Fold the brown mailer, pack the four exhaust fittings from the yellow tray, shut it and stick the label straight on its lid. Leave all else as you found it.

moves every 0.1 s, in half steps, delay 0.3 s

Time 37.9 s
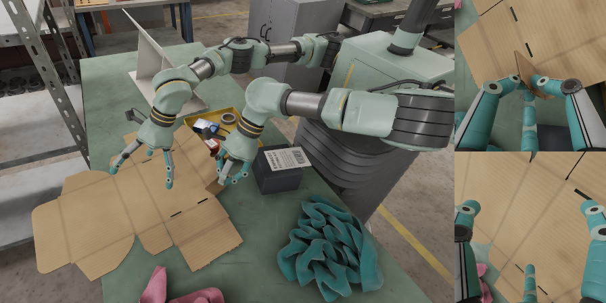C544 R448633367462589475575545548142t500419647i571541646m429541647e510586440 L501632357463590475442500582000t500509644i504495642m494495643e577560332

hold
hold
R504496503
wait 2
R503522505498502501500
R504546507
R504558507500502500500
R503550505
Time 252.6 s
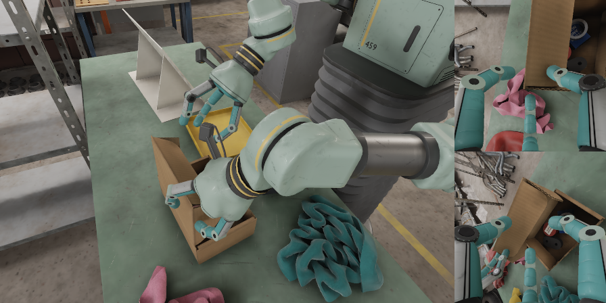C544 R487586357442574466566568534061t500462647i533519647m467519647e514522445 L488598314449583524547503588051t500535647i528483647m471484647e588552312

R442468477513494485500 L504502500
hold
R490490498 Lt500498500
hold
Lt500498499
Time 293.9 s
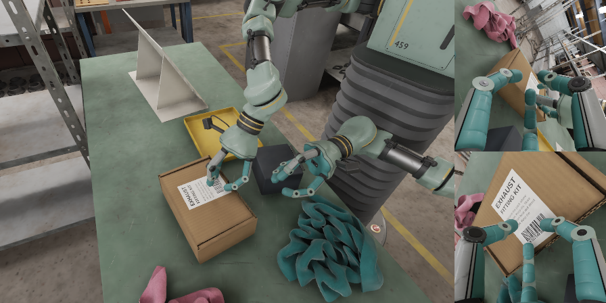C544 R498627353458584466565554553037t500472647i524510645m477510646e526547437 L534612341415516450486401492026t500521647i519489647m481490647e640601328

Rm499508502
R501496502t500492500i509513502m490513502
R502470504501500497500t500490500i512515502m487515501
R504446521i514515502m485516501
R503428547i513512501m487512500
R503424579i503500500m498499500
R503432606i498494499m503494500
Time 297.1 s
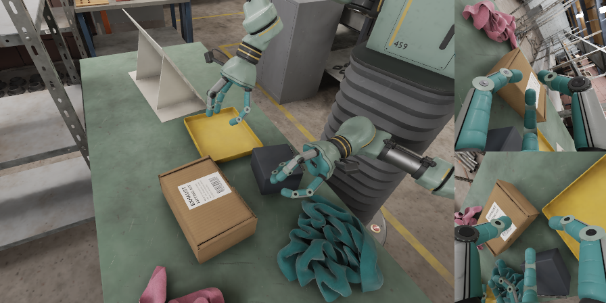C544 R498604391459585466566553554060t500462647i533519647m467519647e520528477 L533613341415516450486401492026t500521647i519489647m481490647e640601328

done
